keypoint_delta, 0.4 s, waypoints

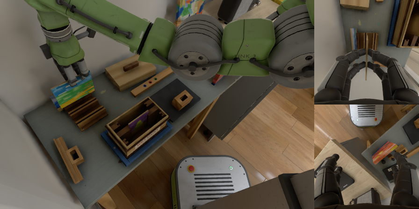R 455 407 566, 0 100 0, -100 0 -4, 126, tips 18 -74 147, 18 74 147, -18 74 147, -18 -74 147. L -192 457 376, -1 100 0, 67 1 -74, 0, tips 18 7 146, 18 -7 146, -18 -7 146, -18 7 146. Base. Camera 649, 9 83 54, 99 -11 0

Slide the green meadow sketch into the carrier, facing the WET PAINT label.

R501500500499500500499499500 L565465483502500499502500499t500483491i500525486m500524486r500476487 B500501500
